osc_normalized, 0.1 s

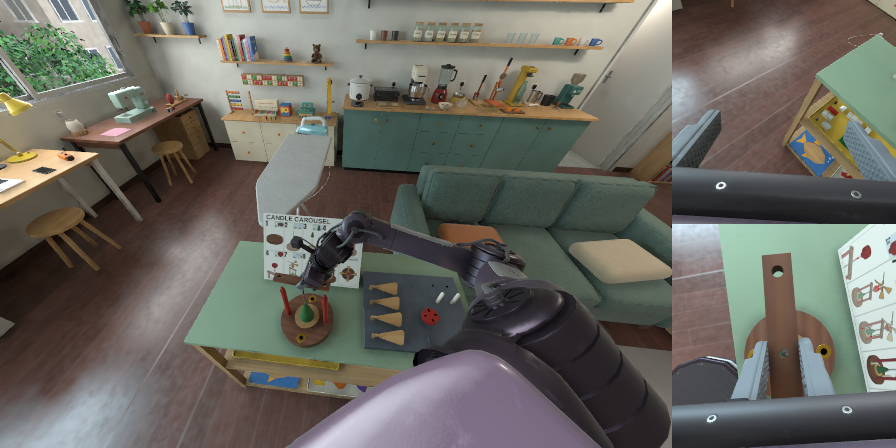R 502 -165 277, 35 36 -87, 71 -71 0, 25. L 239 397 347, 83 -2 -56, 7 -99 13, 110. Base. Head -34 43. Camera 136 -31 873, 60 -42 -69, -56 -83 1

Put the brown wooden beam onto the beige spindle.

[0.002, 0.002, -0.009, 0.000, 0.000, 0.000, 1.00, 0.002, 0.001, -0.002, 0.000, 0.000, 0.000, -1.00, 0.000, 0.000, 0.000, 0.000, 0.000]
